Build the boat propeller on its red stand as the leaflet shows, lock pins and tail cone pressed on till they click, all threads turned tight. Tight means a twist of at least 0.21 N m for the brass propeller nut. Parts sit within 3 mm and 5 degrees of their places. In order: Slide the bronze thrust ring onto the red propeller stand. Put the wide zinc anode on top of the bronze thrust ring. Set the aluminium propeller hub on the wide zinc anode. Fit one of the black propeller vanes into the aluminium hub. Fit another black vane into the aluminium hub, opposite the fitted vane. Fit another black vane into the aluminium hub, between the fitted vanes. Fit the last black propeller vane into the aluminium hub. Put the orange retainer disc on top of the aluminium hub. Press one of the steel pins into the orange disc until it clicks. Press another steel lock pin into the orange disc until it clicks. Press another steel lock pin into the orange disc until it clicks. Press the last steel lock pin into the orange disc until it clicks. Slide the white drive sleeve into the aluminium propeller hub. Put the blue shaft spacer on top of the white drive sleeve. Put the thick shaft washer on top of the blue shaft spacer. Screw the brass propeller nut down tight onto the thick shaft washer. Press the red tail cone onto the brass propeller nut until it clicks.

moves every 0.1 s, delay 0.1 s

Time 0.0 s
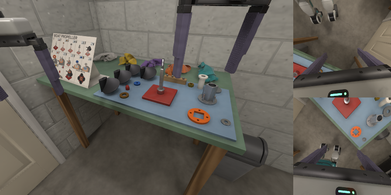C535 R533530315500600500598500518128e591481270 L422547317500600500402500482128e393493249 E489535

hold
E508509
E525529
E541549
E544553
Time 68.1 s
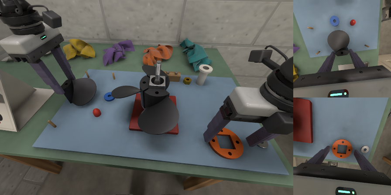C548 R555582281500600500599500489104e624507253 L430571326500600500490500401061e380514271 E500548

L500475500
L500459500
L502448500e511478500
L515446497e517473503
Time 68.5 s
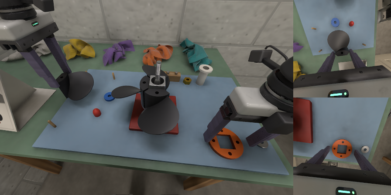C548 R555582281500600500599500489104e624507253 L430558326500600500490500401061e384507271 E500548

L529452494e523468503
L543464491500500500500e528469505
L552474489500500499500e530475508
L556479488e531480510
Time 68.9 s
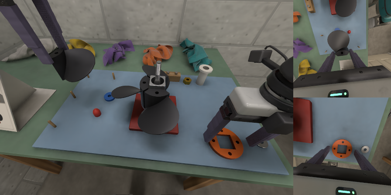C548 R555582281500600500599500489104e624507253 L441540324500600500490500401061e392497273 E500548

L556480488e534481510
L556480488e537482508
L556479488e540483507
L556479488500500499500e543484505
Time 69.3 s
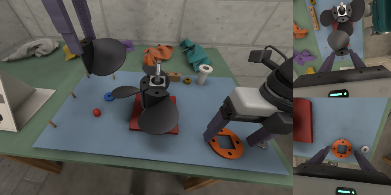C548 R555582281500600500599500489104e624507253 L466531318500600499490499401061e408488277 E500548

L556479487e545485502
L556480487e548487500
L556480488501500499500e550490498
L554480489e552493495
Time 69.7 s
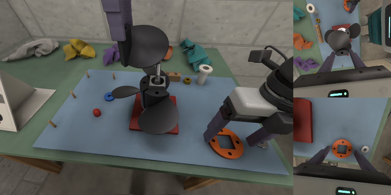C548 R555582281500600500599500489104e624507253 L494521312501600499490499401061e435481278 E500548

L551483489500500498500e551496492
L539497491
L525512495
L511524498
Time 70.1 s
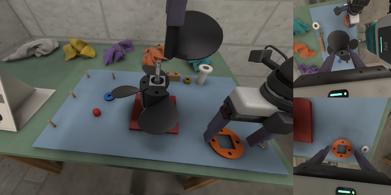C548 R555581281500600500599500489104e624507253 L512516307502600499490499401061e450480276 E500548

L503531499
L500533500
L499533500500500500500
L499532500
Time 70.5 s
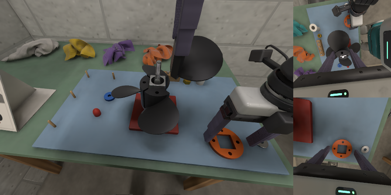C548 R555581281500600500599500489104e624507253 L515531307502600500490500401061e446483281 E500548

L500528500
L500519500
L500510500
L500504500
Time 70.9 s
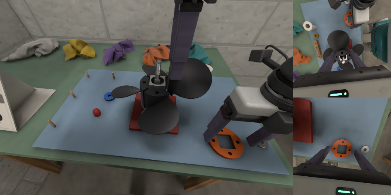C548 R555581281500600500599500489104e624507253 L515541307502600500490500401061e443486283 E500548

L500501500
L500500500
hold
hold
R500506500 L497502500
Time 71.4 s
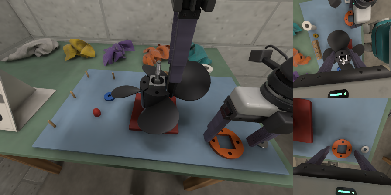C548 R555581281500600500599500489104e624507253 L515542307502600500490500401061e443486283 E500548

R499511500 L495504500
R499510501 L496506500
R499506500 L498508500
R500503500 L500509500e499500500
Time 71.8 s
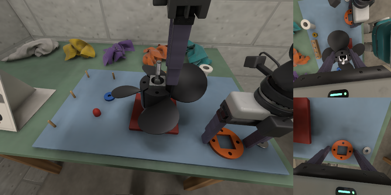C548 R554585282500600500599500489104e624508255 L514545307502600500490500401061e441487284 E500548

L500510500
L500511500
L500512500
L500509500
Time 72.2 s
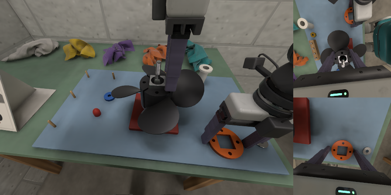C548 R554586282500600500599500489104e624508255 L514549307502600500490500401061e441487284 E500548

L500506500
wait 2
L500500500
hold
R500500500500500500460 L500500500500500500511
R500500500500500500460
R500500500500500500460
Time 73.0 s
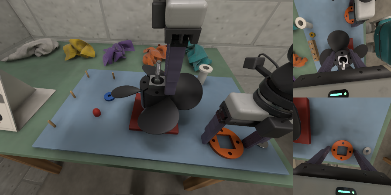C548 R554586282500600500599500489104e624508255 L514552307502600500490500401061e440488285 E500548

hold
R500500500500500500460
R500500500500500500490
R500499500500500500490 L500499500
R500490500500500500490 L499491500
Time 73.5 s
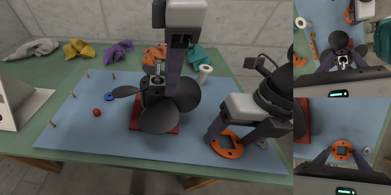C548 R555585282500600500599500489089e624508255 L514552307502600500490500401072e440488285 E500548

R499478501 L495482501500499500497
R494464503e493483498 L481482505500496501500
R488453506e487475501 L465489511500492501500
R482448510e480471505 L453501515500490500500
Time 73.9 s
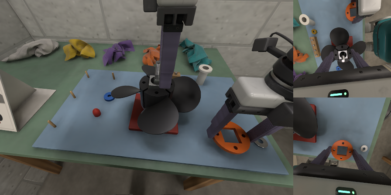C548 R553574283500600500599500489089e623505254 L508546309501600500494500400072e438487284 E500548

R478449512e475470508 L449511516500489500500
R476449513e473471510 L449515516500488501500
R475449513e471473509 L449516516500488502491
R474450514500501500500e469474509 L448516516500488501500
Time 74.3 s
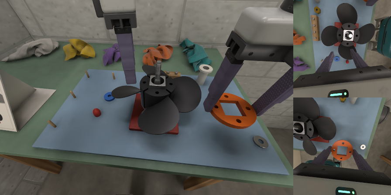C548 R542548288500600500599500489089e610489257 L483551317501600501514500401060e416489282 E500548

R472453516e466475510 L448516516499488501500
R465461519e460477513 L449516516499488501500
R459470522e454481517 L450517516500489501496
R454483526e451487520 L456521514500490501500
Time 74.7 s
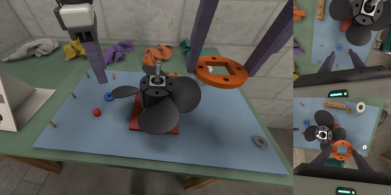C548 R527530296500600499599499488089e592479264 L460558324501600500531500405056e400495278 E500548

R451494527501501500500e451493521 L464528511500492501500
R457503524e457499519 L476534507500495501500
R465510519e468503515 L487537504500497501500
R480520512e485505511 L495534502
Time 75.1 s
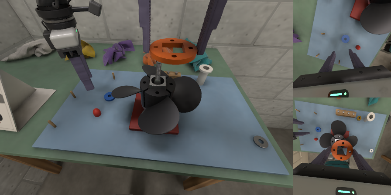C548 R508530306501600500599499487089e573477272 L449573328500600499540499408056e394502277 E500548

R493529506e500506508 L499527500
R499531502500500501500e507507506 L501518500
R500527500e506507505 L501510500
R500518500e504505503 L500504500
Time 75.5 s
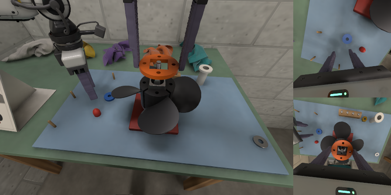C548 R506541308500600500599500487089e573479275 L449581328500600500540500408056e393505279 E500548

R500510500
R500504500
hold
R501500500
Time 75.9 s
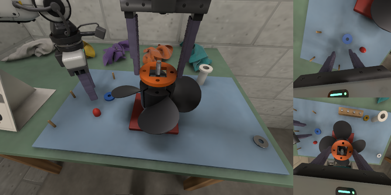C548 R506545308500600500599500487089e574481276 L449581328500600500540500408056e393505279 E500548

hold
R500500500
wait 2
R500505500
R500509499500501501500
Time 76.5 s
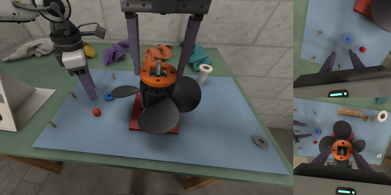C548 R506545308500600500599500487089e574481276 L449581328500600500540500408056e393505279 E500548

R500510500
R500508500
R500508500
R500508500
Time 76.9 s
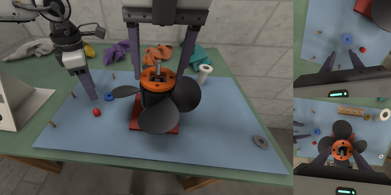C548 R506549308499600500599501486089e575482277 L449581328500600500540500408056e393505279 E500548

R500507500
R500506500
hold
hold
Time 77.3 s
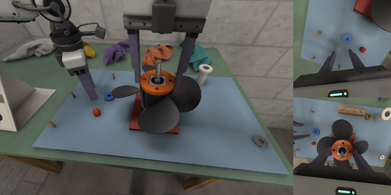C548 R506551308499600500599501486089e575483277 L449581328500600500540500408056e393505279 E500548

hold
R500502500
R500501500500500500511
hold
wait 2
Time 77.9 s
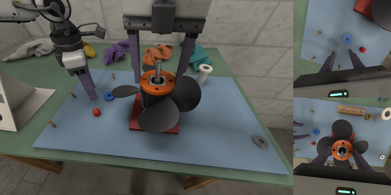C548 R506552308499600500599501486100e575483277 L449581328500600500540500408056e393505279 E500548

hold
hold
R500498500
R500490500
R502482502500501500487
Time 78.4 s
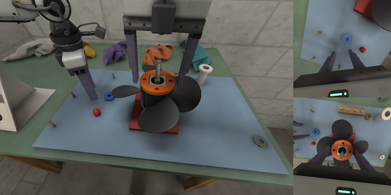C548 R506551308499600500599501486100e575483277 L449581328500600500540500408056e393505279 E500548

R508483515500509500500e498495496
R515489529500518500470e498498499
R520504538500524500500e500505505
R523519542500527500460e501510510
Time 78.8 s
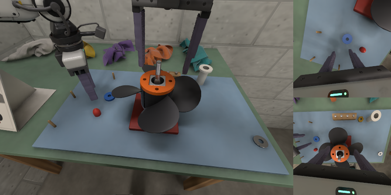C548 R512546319499600500593501463082e575482277 L449581328500600500540500408056e393505279 E500548

R524525544500528500472e500512512
R524525544500529499476
R524524543500528499500
R523524543501527500487
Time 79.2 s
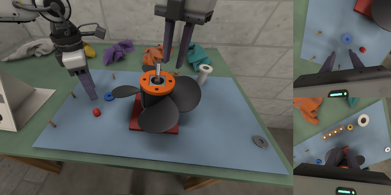C548 R523557338500600499569499427037e574489283 L449582328500600500540500408056e393505279 E500548

R522526541501526500500
R519526535501523500500
R511526522501514499500
R504524510501506499500
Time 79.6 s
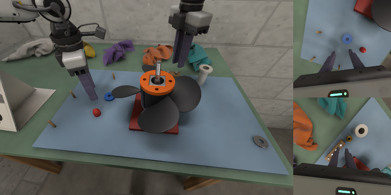C548 R531567352500600499543499410023e572496289 L449582328500600500540500408056e393505279 E500548

R501517503
R501509500
R500504500
hold
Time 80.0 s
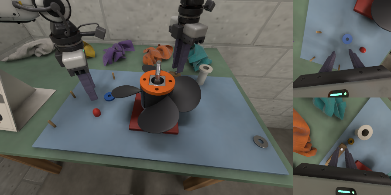C548 R531574353500600500540500409023e572500291 L449582328500600500540500408056e393505279 E500548

hold
hold
hold
R500506500
R499512500
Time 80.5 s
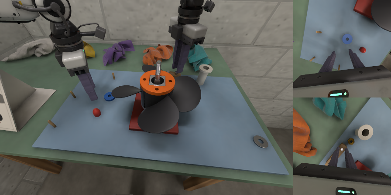C548 R531575353500600500541500409023e572500291 L449582328500600500540500408056e393505279 E500548

R500512500
R500507500
R500503500
hold
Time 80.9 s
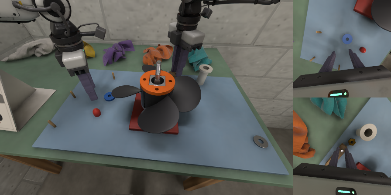C548 R531578353500600500541500409023e573501291 L449582328500600500540500408056e393505279 E500548

R500500500500500500477
hold
hold
hold
hold
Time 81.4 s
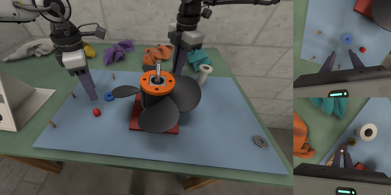C548 R531578353500600500541500409012e573501291 L449582328500600500540500408056e393505279 E500548

hold
R500491500
R500481500
R500475499
R500473498
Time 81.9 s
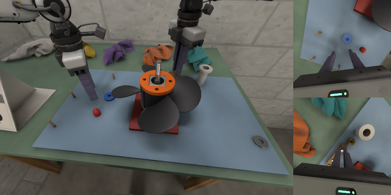C548 R531574353500600500541500409012e572500291 L449582328500600500540500408056e393505279 E500548

R500473495
R500473489
R501473476
R501471464e519474476
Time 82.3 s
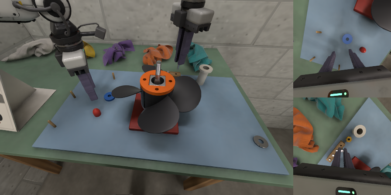C548 R531561349500600500541500409012e575493286 L449582328500600500540500408056e393505279 E500548

R502471455e522473471
R501472450e523476470
R498474448e520479470
R493475448e514481472
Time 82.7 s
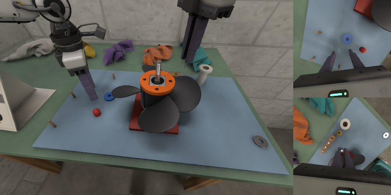C548 R531550332500600501541501409012e582484276 L449582328500600500540500408056e393505279 E500548

R480479453e501484479
R470485462e489486487
R467492473
R471496484
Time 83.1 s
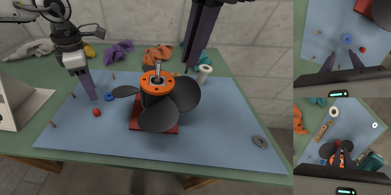C548 R522540311501600500541500409012e581475266 L449582328500600500540500408056e393505279 E500548

R481499492
R490500496
R496500499
R498500500
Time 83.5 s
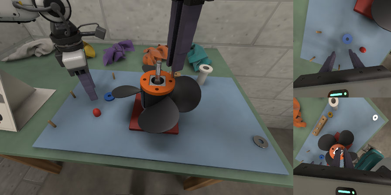C548 R514540307500600500541500409012e577474267 L449582328500600500540500408056e393505279 E500548

hold
hold
hold
R500503500
R500506500
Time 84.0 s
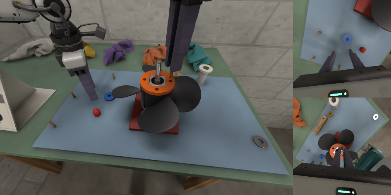C548 R514540307500600500541500409012e577475267 L449582328500600500540500408056e393505279 E500548

R501508500
R501509500
R500510500
R500511500
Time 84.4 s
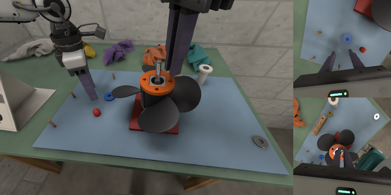C548 R514544307500600500541500409012e578475268 L449582328500600500540500408056e393505279 E500548

R500510500e500500499
R500511500
R500510500
R500511500
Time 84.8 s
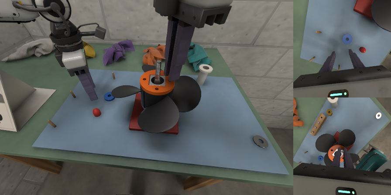C548 R514547307500600500541500409012e578475268 L449581328500600500540500408056e393505279 E500548

R500513500
R500512500
R500508500
R500507500
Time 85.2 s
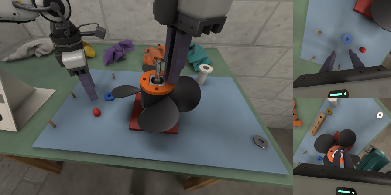C548 R514549307500600500541500409012e578476269 L449581328500600500540500408056e393505279 E500548

hold
hold
R500504500
R500501500500500500511
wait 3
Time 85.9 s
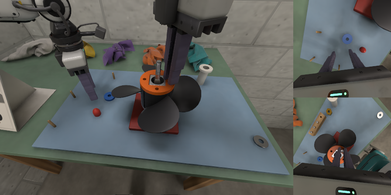C548 R514549307500600500541500409022e578476268 L449581328500600500540500408056e393505279 E500548

R500498501
R500488501
R501480504
R503485520
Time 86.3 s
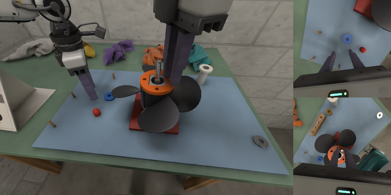C548 R514547307500600500540500409023e578476268 L449581328500600500540500408056e393505279 E500548

R506498539e489508516
R508514550e487515523
R509526552e487521527
R509532553500500500500e487525528
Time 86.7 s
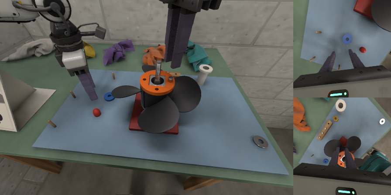C548 R517548325500600500540500409023e573482277 L449582328500600500540500408056e393505279 E500548

R509533553e484527528
R509533552
R508532548
R505532533
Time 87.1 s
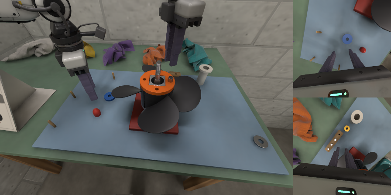C548 R521560345500600499540499409023e568492287 L449582328500600500540500408056e393505279 E500548

R503531518
R501522507
R500512502
R500505500
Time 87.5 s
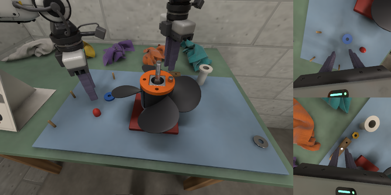C548 R522573354500600499541499409023e565501293 L449581328500600500540500408056e393505279 E500548

R500502500
hold
hold
hold
R499507499
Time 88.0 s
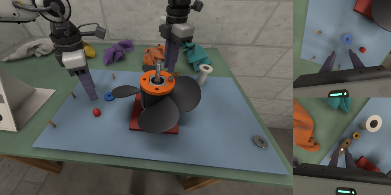C548 R522574354500600500540500409023e565501293 L449582328500600500540500408056e393505279 E500548

R499512499
R500512500
R500507500
R500504500
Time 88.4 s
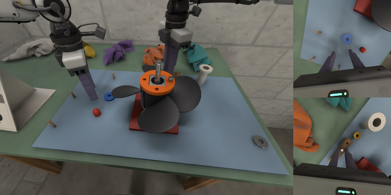C548 R522577354500600500540500409023e565503293 L449582328500600500540500408056e393505279 E500548

R500501500
hold
R500499500500500500477
hold
hold
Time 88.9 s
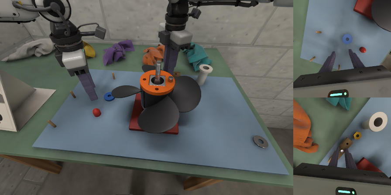C548 R522578354500600500540500409023e566503293 L449582328500600500540500408056e393505279 E500548

hold
hold
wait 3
R500492500
R500482500
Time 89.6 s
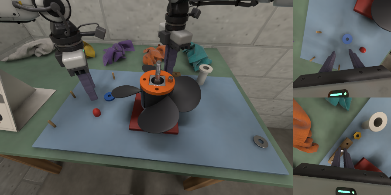C548 R522578354500600500540500409012e565502293 L449582328500600500540500408056e393505279 E500548

R500476500
R499474499
R498474496e494488494
R496473492
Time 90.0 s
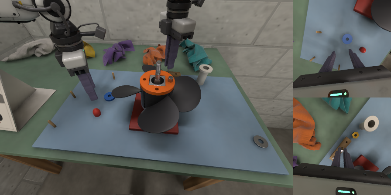C548 R522567354500600500540500409012e564498291 L449582328500600500540500408056e393505279 E500548

R491472483
R486471474
R482469466
R479469460
